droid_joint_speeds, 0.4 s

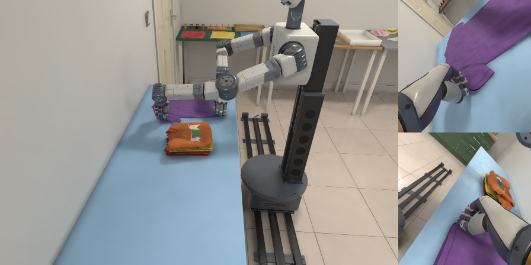R joints 70 14 -96 104 67 -47 3, 383 135 28, 0 1 -100, 2 100 1, 0, tips 16 43 122, 21 56 125, 4 55 124, -13 51 122, -27 53 110. L joints 70 20 -58 28 97 -78 -89, 699 216 32, 6 0 -100, -7 100 0, 0, tips 15 -43 122, 21 -55 124, 4 -55 124, -12 -53 122, -28 -54 109. Torso joints 654. Base. Camera 428 1546 816, 5 -83 -55, -100 -7 1

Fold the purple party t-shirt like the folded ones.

[0.01, 0.01, 0.02, 0.02, 0.01, 0.00, 0.00, 1.00, 0.000, 0.000, 0.000, 0.000, 0.000, 0.000, 0.000, 0.000, 0.000, 0.000, 0.000, 0.000, 0.000, 0.000, 0.000, 0.05, 0.08, -0.19, 0.19, 0.10, 0.05, 0.14, 1.00, 0.000, 0.000, 0.000, 0.000, 0.000, 0.000, 0.000, 0.000, 0.000, 0.000, 0.000, 0.000, 0.000, 0.000, 0.000, -0.004, 0.000, 0.000, 0.000]
